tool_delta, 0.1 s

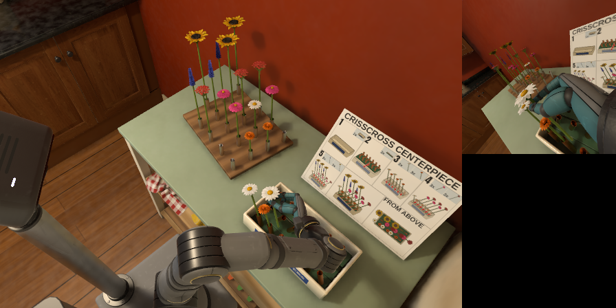R 110 787 409, -82 37 43, 50 11 86, 0, tips 13 31 104, 14 46 105, 5 36 57. Base. Camera 1017, -1 81 58, 100 1 0

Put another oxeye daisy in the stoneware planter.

R495500499500499503500t500504499i501496499m500500501 B500500500
